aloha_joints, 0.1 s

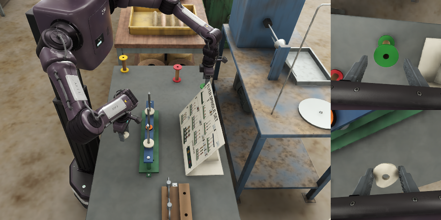R joints 55 43 -107 117 -61 -41 -22, 245 -137 94, 0 0 -100, -1 -100 0, 48. L joints 73 39 -97 57 -68 -2 -54, 561 324 141, -1 0 -100, 29 -96 -1, 69. Torso joints 872. Base. Camera 642 -888 1124, -18 68 -72, 96 27 2
[1.267, 0.674, -1.694, 1.003, -1.182, -0.039, -0.940, 0.63, 0.964, 0.758, -1.872, 2.050, -1.071, -0.712, -0.387, 0.43, 0.872, 0.000, 0.000, 0.000]

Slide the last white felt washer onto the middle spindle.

[1.267, 0.673, -1.694, 1.003, -1.183, -0.039, -0.940, 0.63, 0.984, 0.739, -1.846, 2.088, -1.158, -0.702, -0.300, 0.45, 0.872, 0.000, 0.000, 0.000]
